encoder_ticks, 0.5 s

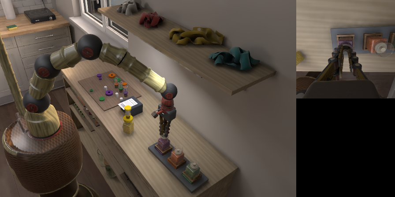R joints 39 26 27 74 0 53 -39, 549 -411 158, 0 0 -100, 0 -100 0, 12. Torso joints 272. Base. Camera -130 -1107 1112, 50 63 -60, 79 -61 2
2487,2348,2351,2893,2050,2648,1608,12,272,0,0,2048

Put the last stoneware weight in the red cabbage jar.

2487,2350,2350,2891,2050,2648,1608,23,272,0,0,2048
